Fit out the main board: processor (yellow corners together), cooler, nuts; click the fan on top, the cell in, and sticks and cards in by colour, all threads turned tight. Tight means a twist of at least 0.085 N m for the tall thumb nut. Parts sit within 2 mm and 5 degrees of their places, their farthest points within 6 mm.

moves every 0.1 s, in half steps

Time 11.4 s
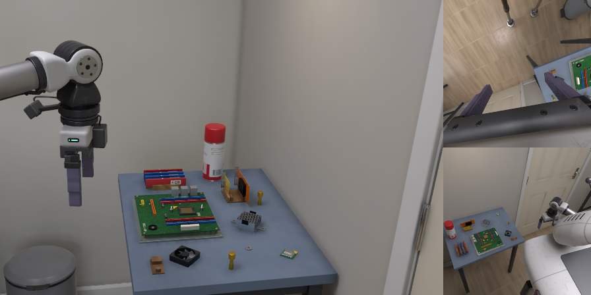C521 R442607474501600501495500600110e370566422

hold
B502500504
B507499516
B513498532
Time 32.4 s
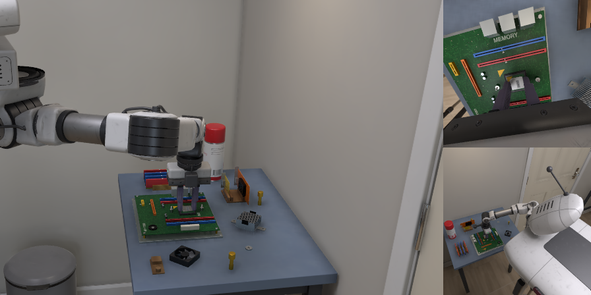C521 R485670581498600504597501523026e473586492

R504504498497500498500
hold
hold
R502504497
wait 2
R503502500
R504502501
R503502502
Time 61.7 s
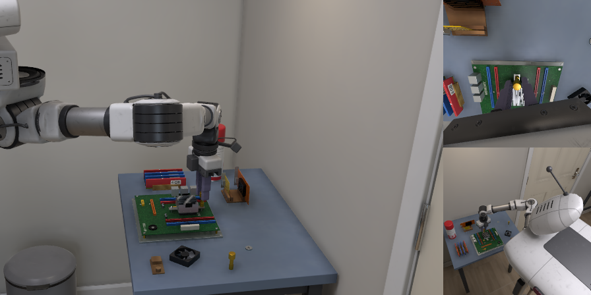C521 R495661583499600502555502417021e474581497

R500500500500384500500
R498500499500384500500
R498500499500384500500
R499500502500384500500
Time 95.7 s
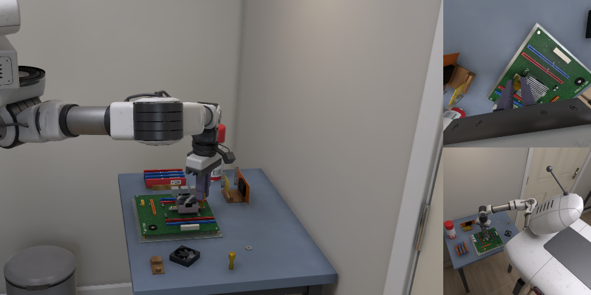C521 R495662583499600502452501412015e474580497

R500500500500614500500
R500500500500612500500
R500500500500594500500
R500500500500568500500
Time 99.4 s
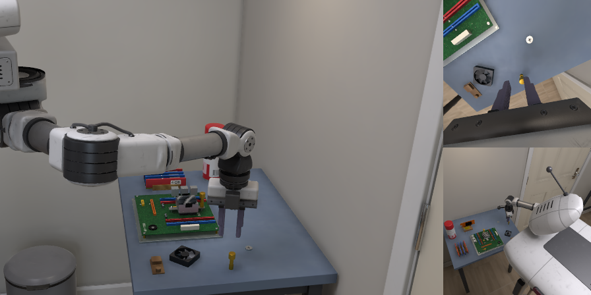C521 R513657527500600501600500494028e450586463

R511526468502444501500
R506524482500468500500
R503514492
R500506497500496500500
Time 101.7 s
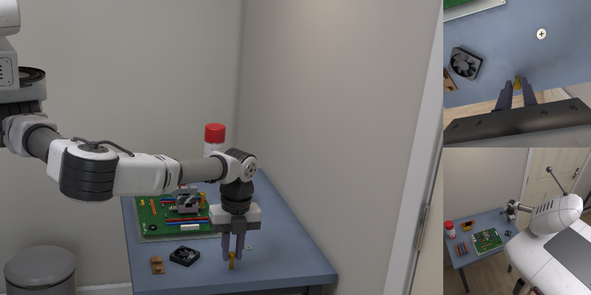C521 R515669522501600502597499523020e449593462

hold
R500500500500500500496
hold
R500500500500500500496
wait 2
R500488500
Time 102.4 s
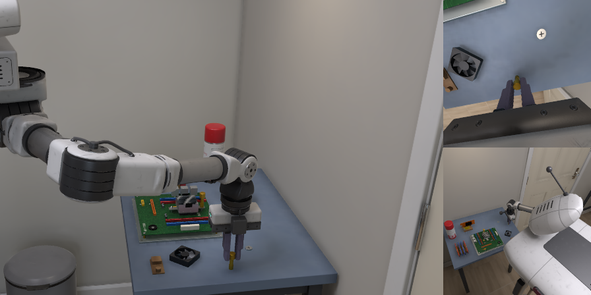C521 R515669522501600502597499523015e449593462

R500472500e497494498
R500444500
R499422502
R498422503500498500500
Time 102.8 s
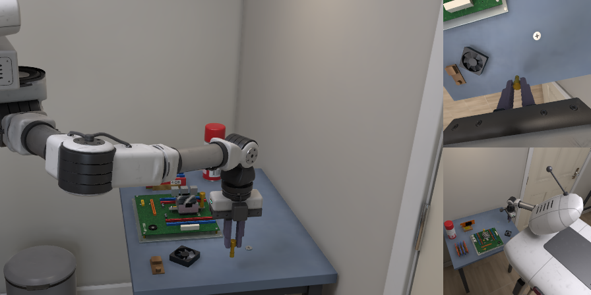C521 R515658522501600502597499523015e448589462

R493438510500490500500
R482466529500470500500
R465488551500446500500
R452498569500426500500
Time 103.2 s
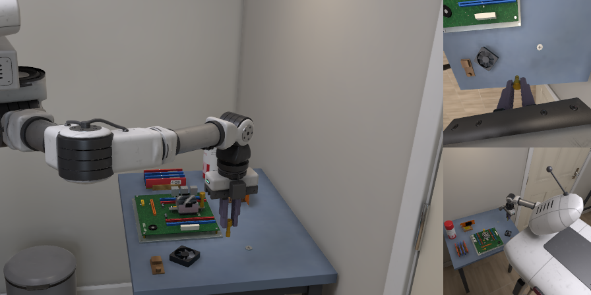C521 R511650528501600502590498543015e448585462

R444500580502414501500
R440502585500410503500
R437502586499410502500
R439500587500408500500
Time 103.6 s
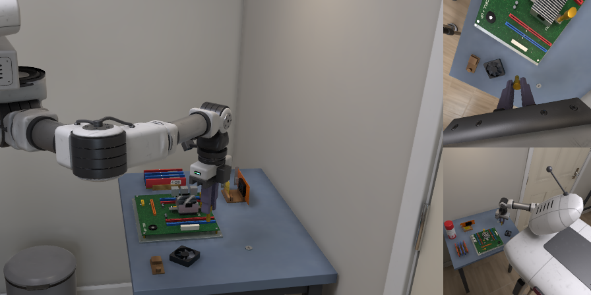C521 R500650543500600502553499585015e453585467

R439500587502408501500
R440500585502410501500
R440500585500410500500
R440500585500410500500
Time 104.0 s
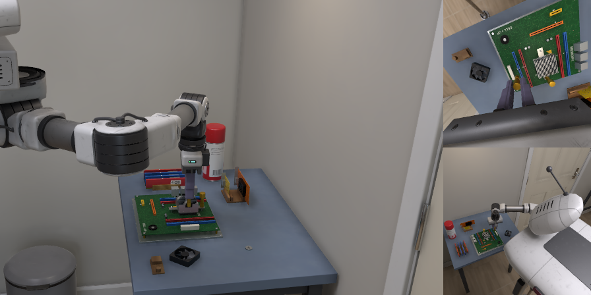C521 R485650563500600502481499598015e462586476

R444502580500414500500
R454516563500430500500
R467532545500452500500e527524537
R482536524500474500500e516526519
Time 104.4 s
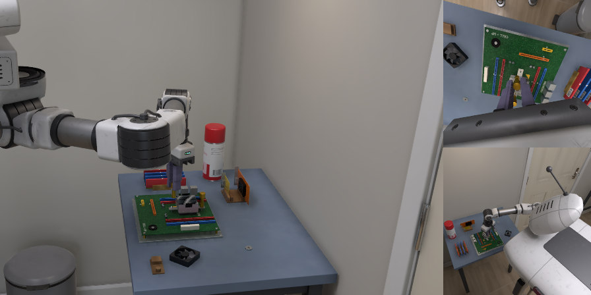C521 R475653577500600501435499576015e470588487

R493530510
R499516502
hold
hold
R501500498
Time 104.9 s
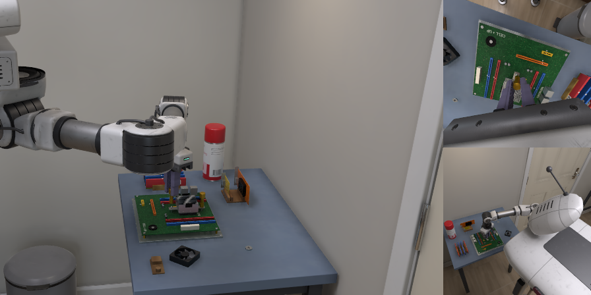C521 R474657578500600501432499573015e471591488

hold
hold
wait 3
R500500500500490500500
R500502500500480500500
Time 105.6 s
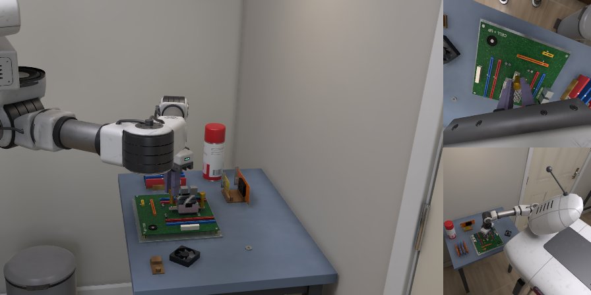C521 R475657578500600501430499572015e471591488

R500502500500468500500
R502504501502458501500
R500504500502452501500
R500504500500450500500
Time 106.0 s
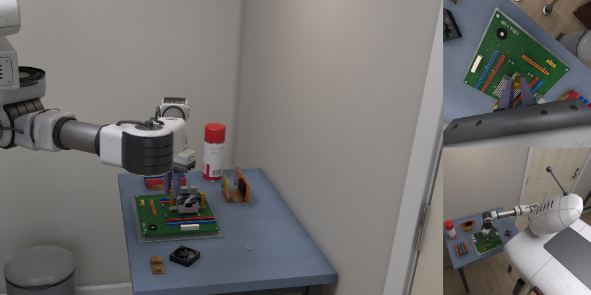C521 R475658578499600502411499545015e471591487

R500508500500450500500
R500512500500454500500
R500514500500464500500
R500510500500474500500
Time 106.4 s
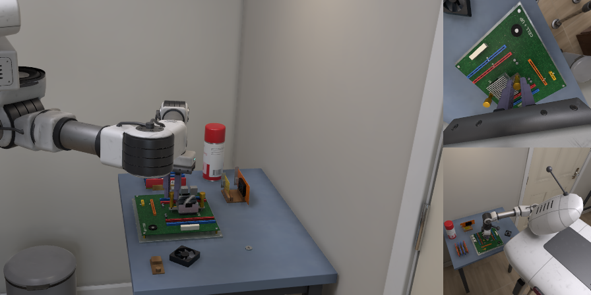C521 R475660578499600502401499516015e471592488

R500506500500486500500
hold
hold
R500502500500524500500
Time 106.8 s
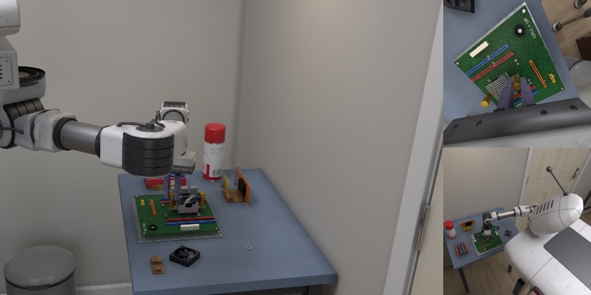C521 R475661578499600502401499513015e471592488

R502502501500552500500e500508500
R502502501500582500500
R502502501500604500500
R500502500500614500500
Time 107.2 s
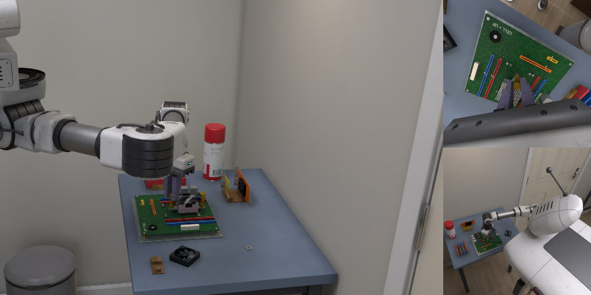C521 R475661578499600502428498569015e471593487

R500502500500618500500e500508497
R500502500500618500500
R500502500500616500500
R500502500500616500500
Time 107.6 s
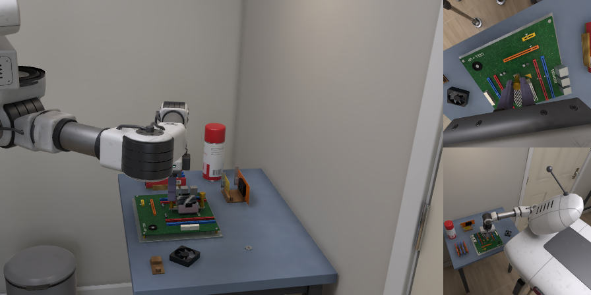C521 R475661578500600502504498600015e471594487

R500502500500616500500
R500502500500616500500e500510497
R500502500500616500500
R500502500500616500500
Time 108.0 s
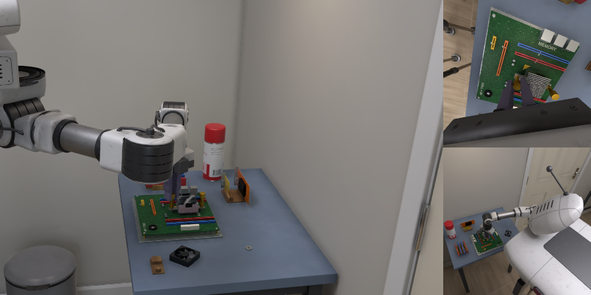C521 R475661578500600502578499563015e471595487

R500502500500616500500
R500502500502616501500
R500502500502618501500
R500502500500618500500e501510498
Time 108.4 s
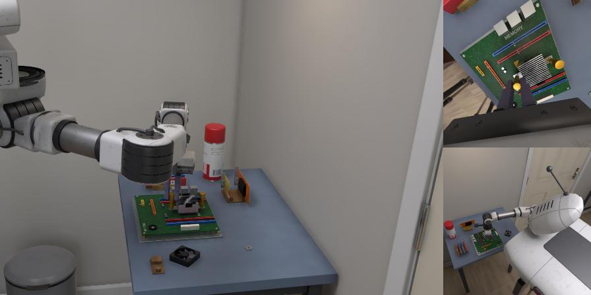C521 R475661578500600502600500494015e471595487

R500502500500616500500
R500502500500616500500
R500502500500616500500
R500502500502616501500
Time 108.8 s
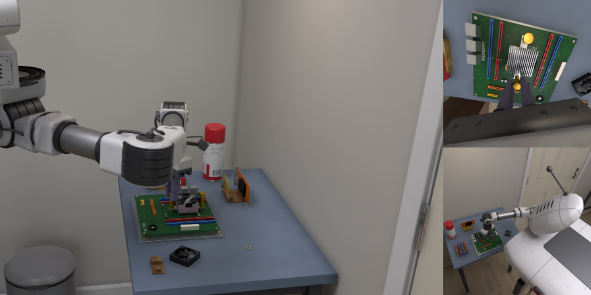C521 R475661578500600502553502415015e471597487

R500502500502616501500
R500502500500616500500e500512500
R500502500500616500500
R499502502502616501500
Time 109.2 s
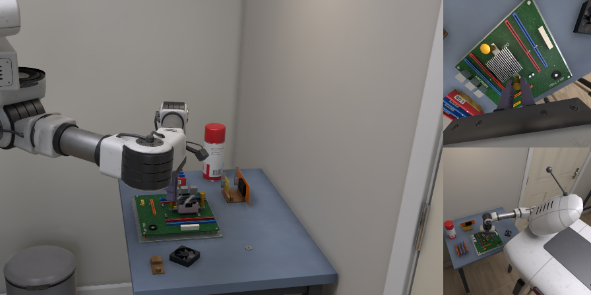C521 R475661578500600502471502404015e471598487

R499502502502616501500
R499502502502616501500
R499502502502612501500e498514499
R499502502502594501500
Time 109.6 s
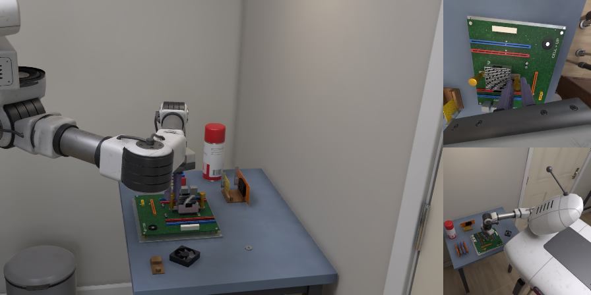C521 R475661578500600502410501455015e471600487

R499502502502568501500
R499502502502536501500
R499502502502512501510
R499502502502502501506
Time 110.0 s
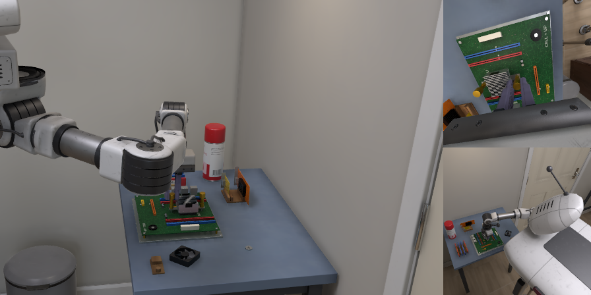C521 R475661578500600502403500478015e471601487

hold
hold
hold
hold
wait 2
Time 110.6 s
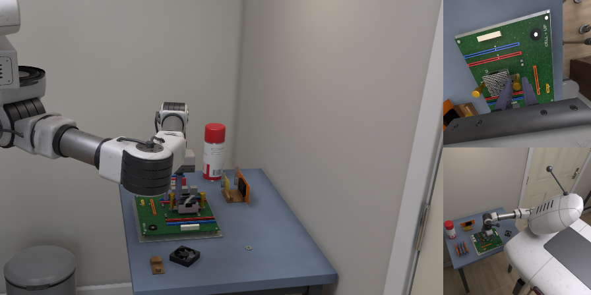C521 R475661578500600502403500478021e471601487

R500500500500476500500
R500500500500448500500
R500500500498420499500
R500500500498398499500
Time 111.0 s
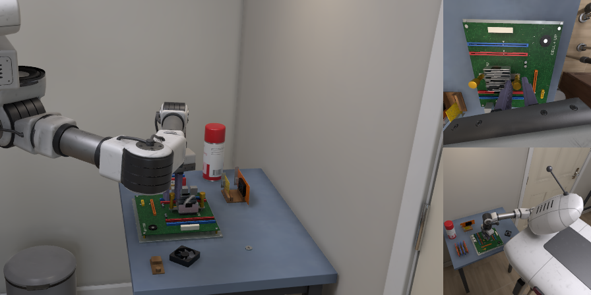C521 R475661578499600502411501454021e471600487

R500500500500386500500e500500500
R501500498500384500500
R501500498500384500500
R500498500500384500500
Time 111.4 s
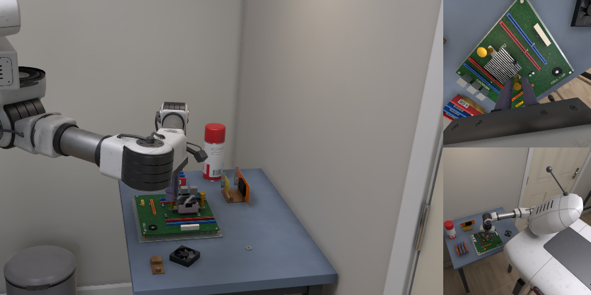C521 R475661578500600502483502401021e471598487

R500500500500384500500
R500500500501384498500
R500500500501384498500e498500499
R500500500500384500500
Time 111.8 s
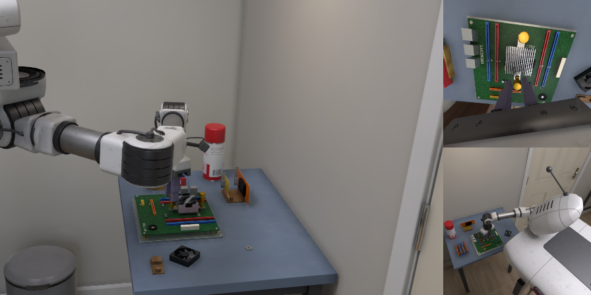C521 R475661578500600502554502416021e471597487

R500500500500384500500
R500498500500384500500
R500498500500384500500
R502500501500384500500e501502498
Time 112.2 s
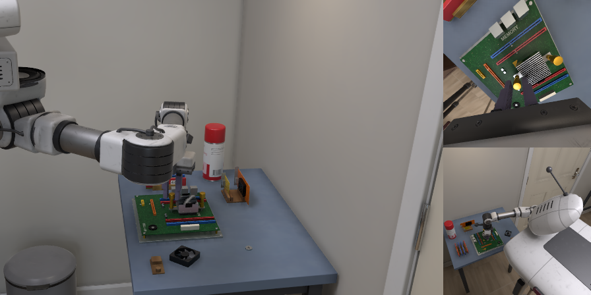C521 R475661578500600502600500495021e471595487

R500500500500384500500
R500500500500384500500
R500500500500384500500
R500500500500384500500
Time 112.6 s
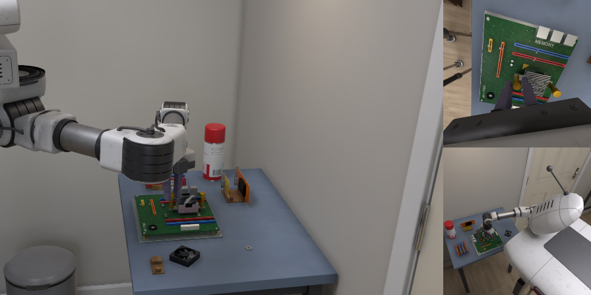C521 R475661578499600502577499564021e471595487

R500500500501384498500e498500496
R500500500501384498500
R500500500500384500500
R500500500498384499500
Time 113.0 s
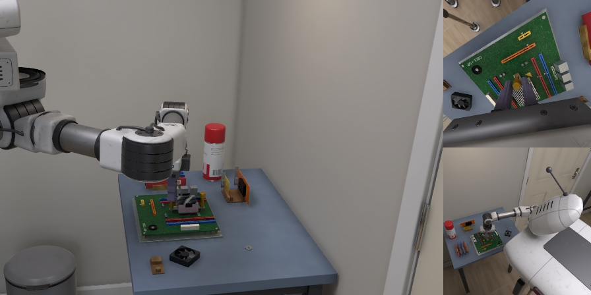C521 R475661578500600502493498600021e471594487

R500500500498384499500e502500504
R500500500500384500500
R501500498500384500500
R501502498500388500500
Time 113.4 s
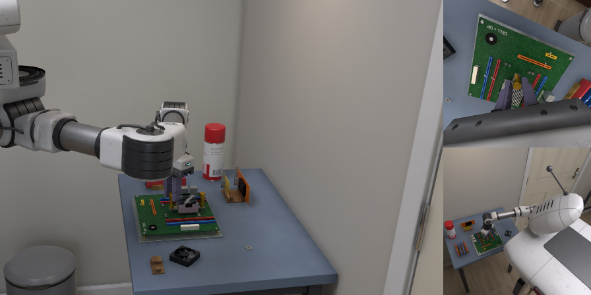C521 R475661578500600502427498569021e471593487

R500500500500408500500
R500500500500434500496e500502503
R500500500500464500500
hold
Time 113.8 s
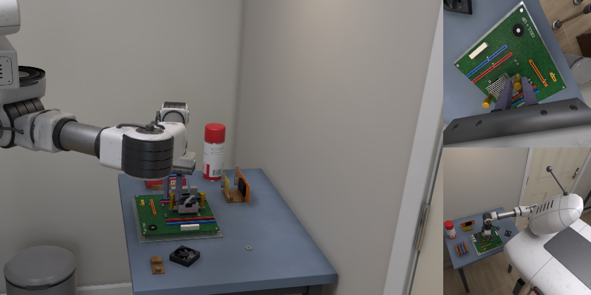C521 R475661578499600502401499516021e471593487

R500500500500498500500
hold
R500500500500500500496
hold
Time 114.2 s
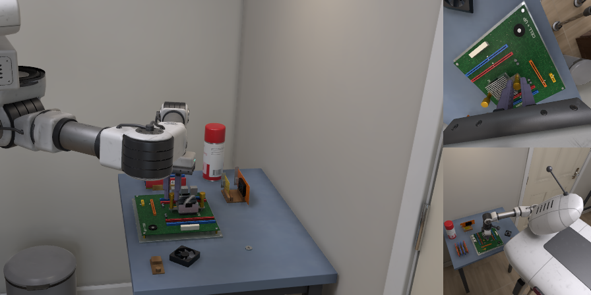C521 R475661578499600502401499513015e471593487

R502500501498500499496
hold
hold
hold
hold
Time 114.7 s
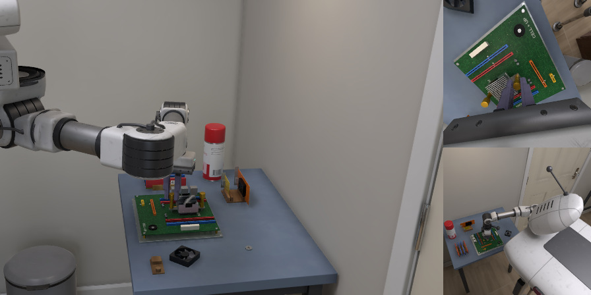C521 R475661578499600502401499513015e471593488

R502500501501524498500
R502500501501552498500
R502500501500582500500
R502500501500602500500
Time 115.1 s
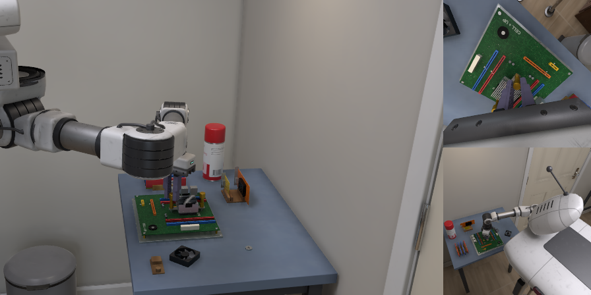C521 R475661578499600502416499554015e471593487

R502500501500614500500e499508494
R502500501500618500500
R502500501500618500500
R500500500500616500500
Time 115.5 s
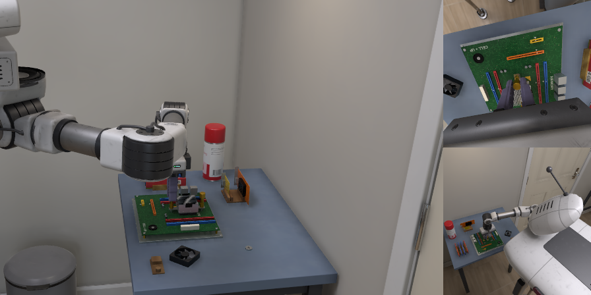C521 R475661578499600502484498599015e471594487

R500500500500616500500
R502500501500618500500e499508494
R502500501500616500500
R502500501500616500500
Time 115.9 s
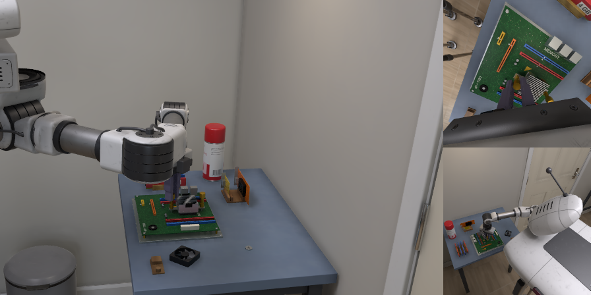C521 R475661578499600502555499584015e471595487

R500500500500616500500e500508497
R500500500500616500500
R500500500500616500500
R500500500500616500500
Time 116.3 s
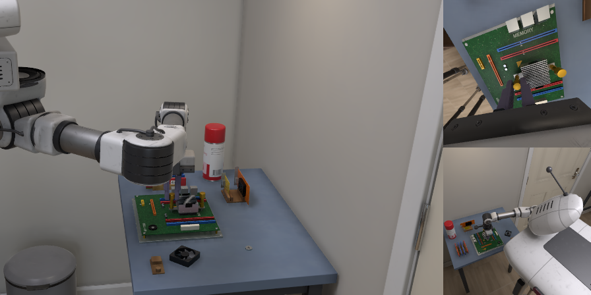C521 R475661578500600502600500504015e471596487

R502500501500616500500
R500500500500616500500
R500500500500616500500e500510497
R500500500500616500500
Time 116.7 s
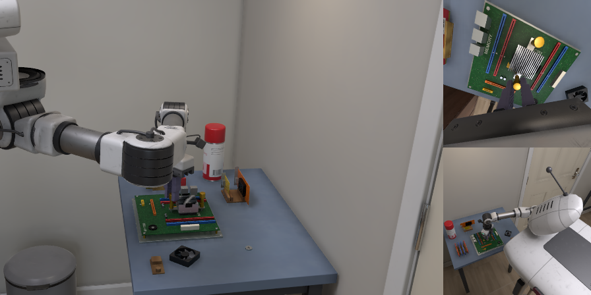C521 R475661578500600502569501428015e471596487

R500500500500616500500
R500500500502616501500
R500500500502616501500
R500500500500616500500
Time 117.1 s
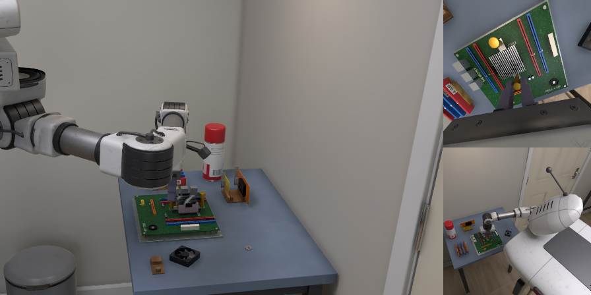C521 R475661578500600502502502400015e471597487

R500500500500616500500
R500500500500616500500e498520499
R500500500500616500500
R500500500500612500500
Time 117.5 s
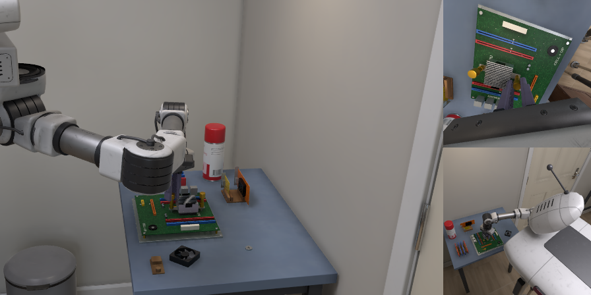C521 R475661578500600502420501440015e471600487

R500500500500594500500
R500500500502568501500
R500500500502536501500
R500500500500512500510
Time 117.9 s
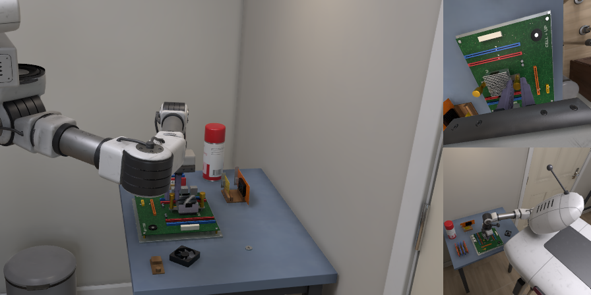C521 R475661578500600502403500477015e470601487

R500500500500502500506
hold
hold
hold
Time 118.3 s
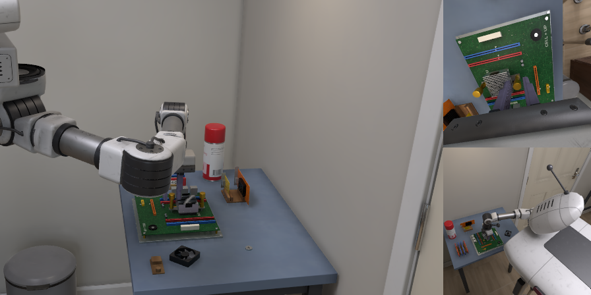C521 R475661578500600502403500478021e470601487

hold
hold
hold
R500500500500476500500
R500500500500450500500
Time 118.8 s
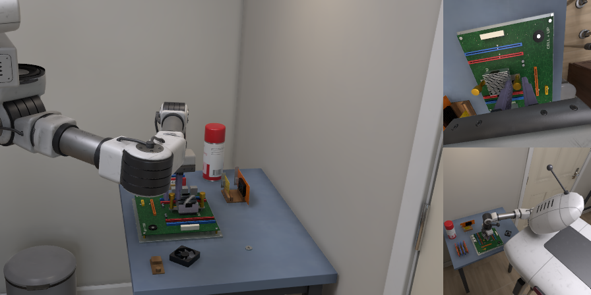C521 R475661578500600502404500472021e470601487

R500500500500420500500
R500500500500398500500
R500500500500386500500
R500500500500384500500e500496500
